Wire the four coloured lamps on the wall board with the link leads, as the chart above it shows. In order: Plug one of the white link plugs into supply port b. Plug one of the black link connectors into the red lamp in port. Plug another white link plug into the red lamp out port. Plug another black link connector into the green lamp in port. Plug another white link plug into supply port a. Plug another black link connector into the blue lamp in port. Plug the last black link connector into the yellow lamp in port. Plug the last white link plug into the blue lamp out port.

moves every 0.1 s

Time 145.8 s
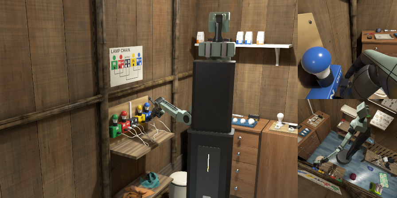C513 R504678863448578534560505580015t518532648i520578650m509554576r487552568e572647751

Rm500499509r500497507
Rm500499506r500497508
Rm500497506r500499507
Rm499498505r500500505
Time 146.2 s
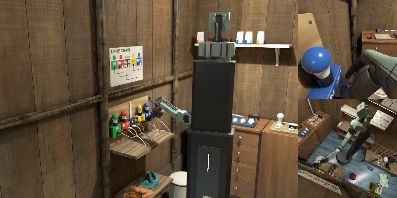C513 R504678863448578534560505580014t519533648i520580650m509551584r487549577e572647751

Rr500500503
R501499499
R505494497t501500501m500501502
R510489493500499500500r500500501
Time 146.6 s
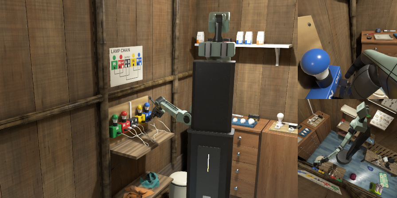C513 R506677862448578533559505580014t519533649i521580650m508551588r487549579e573648750

R516485489500496500500t501500500
R521483485500493500500m500501502
R524485483500489500500
R524488481500485500500m500501501
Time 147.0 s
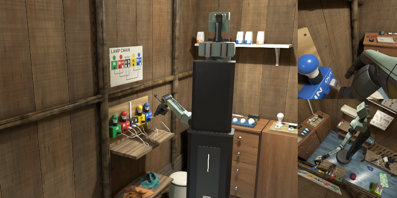C513 R514671856445578528551505586014t520533648i521580650m508552589r487549580e580652745

R524489481500483500500
R523489481500483500500
R523489481499483500500
R523490481499483500500
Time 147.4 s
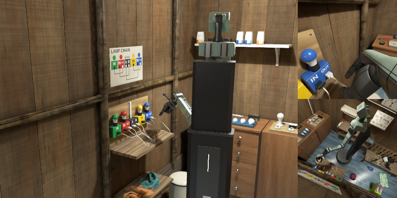C513 R525665846439579511525505597014t520533648i521580650m508552589r487549580e590656739

R522491482499484501500
R519492484500486501500
R515492488500488500500
R512494490499491500500
